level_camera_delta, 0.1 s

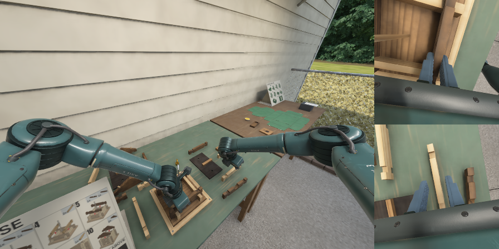R 248 521 477, 39 87 30, 61 0 -79, 32. L -23 542 287, 20 97 13, 61 -1 -80, 13. Base. Head -7 30. Camera 601, 0 50 87, 100 0 0

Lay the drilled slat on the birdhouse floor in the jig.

R500500500 L501501499500500500487 B500500500
